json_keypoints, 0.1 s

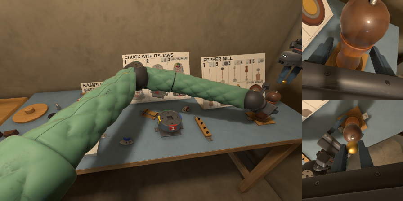R 778 -460 1080, 0 0 -100, 8 -100 0, 24. L 778 -460 929, 51 -72 -47, -81 -58 0, 77. Base. Head 12 36. Camera 150 11 1354, 79 17 -59, 21 -98 -1
{"right": {"points": [777.9, -460.6, 1200.1, 776.4, -438.7, 1080.1, 779.8, -482.1, 1080.0]}, "left": {"points": [717.0, -373.4, 985.0, 739.0, -487.8, 928.7, 817.7, -431.8, 928.6]}, "base": [0.0, 0.0, 0.000], "head": [0.207, 0.623]}

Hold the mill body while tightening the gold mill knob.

{"right": {"points": [777.9, -460.8, 1200.3, 777.3, -450.6, 1080.3, 778.8, -470.5, 1080.3]}, "left": {"points": [717.9, -373.3, 985.4, 755.3, -476.4, 929.0, 801.7, -444.0, 928.9]}}
